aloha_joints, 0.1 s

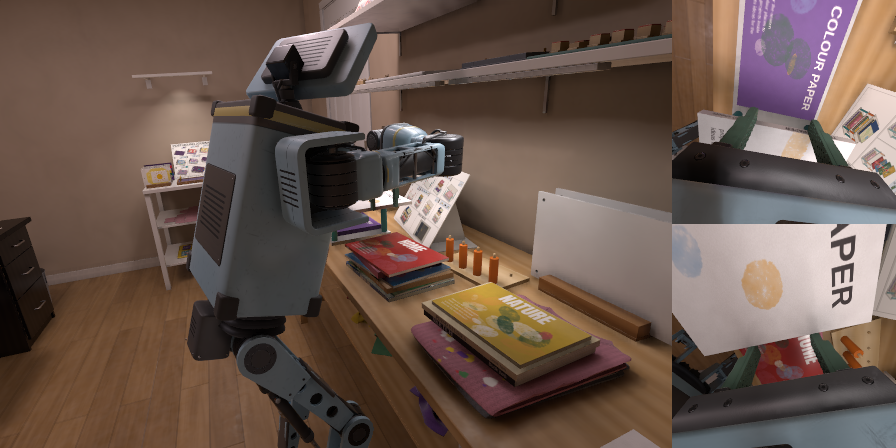R joints 109 -1 -87 86 91 -96 10, 419 76 192, -2 -6 -100, 97 -23 0, 70. L joints 108 62 -86 100 87 -95 -65, 488 377 193, 1 5 -100, 97 -23 0, 71. Torso joints 465. Base. Camera -330 -889 535, 48 82 -31, 85 -52 -7
[1.882, 1.077, -1.495, 1.740, 1.525, -1.657, -1.140, 0.64, 1.904, -0.016, -1.526, 1.497, 1.585, -1.676, 0.173, 0.64, 0.465, 0.000, 0.000, 0.000]

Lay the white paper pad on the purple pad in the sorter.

[1.881, 1.071, -1.488, 1.750, 1.552, -1.651, -1.139, 0.64, 1.905, -0.019, -1.516, 1.500, 1.575, -1.651, 0.179, 0.64, 0.465, 0.006, 0.033, 0.047]
